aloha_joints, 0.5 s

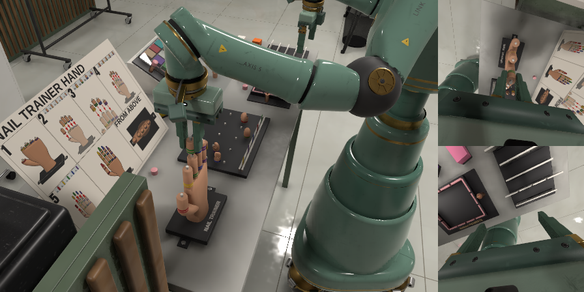R joints 6 -1 -9 100 48 -132 57, 366 -189 107, 0 0 -100, 0 -100 0, 110. L joints 8 50 18 84 96 -134 -48, 344 587 237, 0 -1 -100, 99 17 0, 18. Torso joints 497. Base. Camera 46 1017 693, 36 -65 -67, -87 -49 1
[0.136, 0.870, 0.316, 1.463, 1.670, -2.337, -0.829, 0.16, 0.105, -0.017, -0.152, 1.753, 0.843, -2.311, 0.999, 1.00, 0.497, 0.000, 0.000, 0.000]

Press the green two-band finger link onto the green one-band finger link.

[0.133, 0.835, 0.318, 1.434, 1.591, -2.280, -0.895, 0.00, 0.106, -0.018, -0.153, 1.751, 0.842, -2.311, 1.000, 1.00, 0.498, 0.000, 0.000, 0.000]
